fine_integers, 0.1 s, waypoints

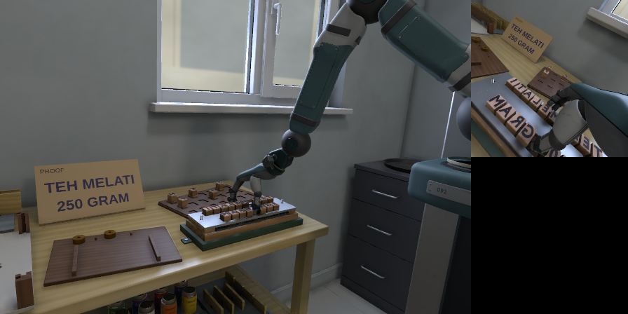R 317 -445 55, 24 4 -97, 15 -99 0, 70, tips 15 4 125, 21 90 126, 4 89 125. Base. Camera 813 213 365, -56 -80 -20, -82 56 5
31705,-44545,5465,-30889,-2380,-3876,7027,1486,407,12481,2121,9000,12554,387,8868,12523,0,0,0

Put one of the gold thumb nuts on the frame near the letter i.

31670,-44482,9744,-30965,-2232,-3913,6957,1493,358,12475,2123,8818,12558,390,8863,12523,22,0,0
